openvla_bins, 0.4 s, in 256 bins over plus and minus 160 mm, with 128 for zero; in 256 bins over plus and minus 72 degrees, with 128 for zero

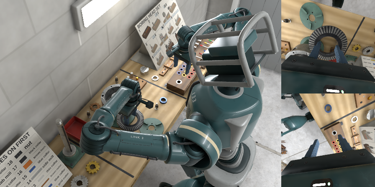R 203 -127 1455, 0 65 76, -71 -53 46, 63. L -46 107 1292, -3 63 77, -53 65 -55, 45. Base. Camera 1219, 0 -65 -76

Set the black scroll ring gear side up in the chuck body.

128 128 128 128 128 128 146 98 64 164 126 129 125 130 128 128 128
